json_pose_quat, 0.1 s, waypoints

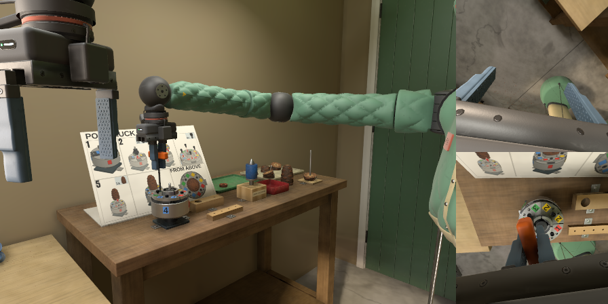R 903 49 175, -1 0 -100, -35 -94 0, 15. L 706 566 294, 0 0 -100, 0 -100 0, 110. Base. Camera 447 827 350, 30 -94 -16, -95 -30 -1
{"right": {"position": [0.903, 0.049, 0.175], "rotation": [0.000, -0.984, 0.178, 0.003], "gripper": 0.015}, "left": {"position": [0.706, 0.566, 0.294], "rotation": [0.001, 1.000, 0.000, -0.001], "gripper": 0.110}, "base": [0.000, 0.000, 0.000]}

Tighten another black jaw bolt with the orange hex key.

{"right": {"position": [0.902, 0.049, 0.191], "rotation": [0.003, -0.985, 0.172, 0.000], "gripper": 0.006}, "left": {"position": [0.705, 0.566, 0.295], "rotation": [0.000, 1.000, 0.000, 0.000]}}
